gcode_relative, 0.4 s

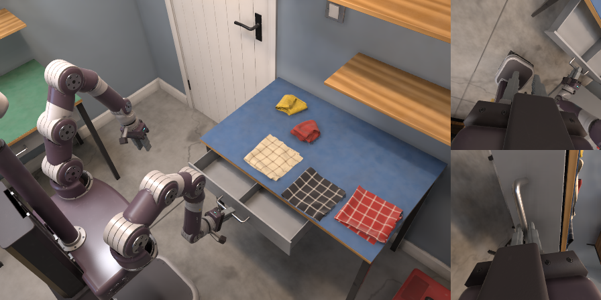R 476 -158 674, 90 -2 -42, 43 0 91, 12. L 366 206 929, 8 -12 -99, 42 -90 14, 30. Base. Camera -41 -818 2066, 41 50 -76, 70 -71 -9

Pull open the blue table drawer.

T1 G91 G1 X-9.5 Y0.1 Z0.0 A0.0 B0.0 C0.0 S0.0
